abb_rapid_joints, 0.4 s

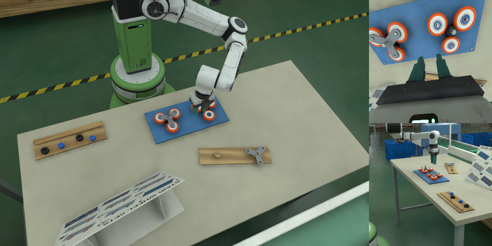R joints -76 70 94 119 -71 -96 -43, 674 85 112, 0 0 -100, -1 100 0, 31. Torso joints 461. Base. Camera 1209 -294 1041, -45 27 -85, 39 92 8
MoveAbsJ [-75.9,70.2,94.0,118.6,-71.0,-95.9,-42.9], vmax, fine, tool0;
g_MoveTo 31.0;
Set_torso [460.8];
Set_base [0.0,0.0,0.0];

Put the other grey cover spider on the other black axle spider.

MoveAbsJ [-75.1,72.6,91.4,116.0,-73.9,-96.3,-36.3], vmax, fine, tool0;
g_MoveTo 40.0;
Set_base [0.2,1.1,0.0];
